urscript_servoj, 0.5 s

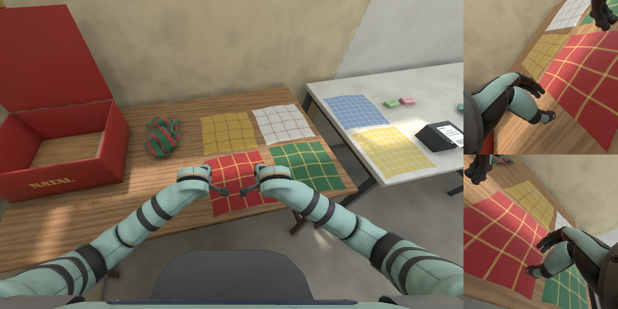R joints 22 27 -48 114 34 -103 89, 398 -95 891, 0 0 -100, 100 2 0, 40, tips 12 13 105, 18 66 105, 3 65 105. L joints 18 20 -43 114 30 -105 86, 395 82 892, 0 0 -100, -100 -2 0, 40, tips 13 -13 104, 18 -65 105, 3 -66 105. Torso joints 353. Base. Head 0 51. Camera 83 -3 1475, 60 0 -80, 0 -100 0
servoj([0.3881, 0.4643, -0.8307, 1.9955, 0.6000, -1.7916, 1.5561]) # right
rq_move(129) # right
set_thumb([0.012, 0.013, 0.105]) # right
set_index([0.018, 0.066, 0.105]) # right
set_middle([0.003, 0.065, 0.105]) # right
servoj([0.3137, 0.3497, -0.7562, 1.9850, 0.5243, -1.8395, 1.4956]) # left
rq_move(130) # left
set_thumb([0.013, -0.013, 0.104]) # left
set_index([0.018, -0.065, 0.105]) # left
set_middle([0.003, -0.066, 0.105]) # left
set_torso([0.353])
set_base([0.000, 0.000, 0.0000])
set_head([0.0008, 0.8988])

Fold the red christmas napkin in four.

servoj([0.3882, 0.4570, -0.8331, 1.9974, 0.5976, -1.8024, 1.5603]) # right
rq_move(128) # right
servoj([0.3087, 0.3568, -0.7540, 1.9935, 0.5255, -1.8368, 1.4945]) # left
rq_move(129) # left
set_thumb([0.013, -0.013, 0.105]) # left
set_base([0.049, -0.095, 0.1831])
